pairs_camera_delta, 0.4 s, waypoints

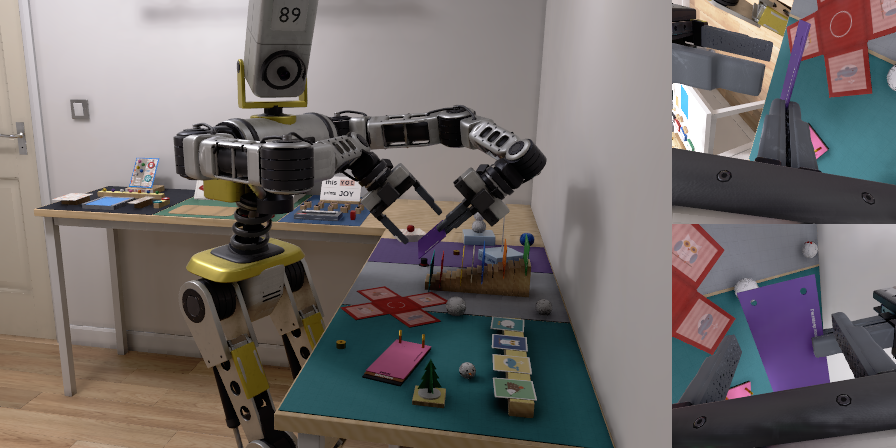R 175 0 1309, 69 72 9, 72 -65 -25, 82. L 219 8 1274, -72 65 25, 68 72 9, 1. Base. Camera 512, 0 -97 -24

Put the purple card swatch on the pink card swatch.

R: position x=+18 y=+17 z=+1 rotation rx=+0.1 ry=+0.0 rz=+0.1 | L: position x=+1 y=+0 z=+0 rotation rx=+0.0 ry=+0.1 rz=-0.1 grip=-1 | base forward=+0 left=+0 turn_left=+0.0
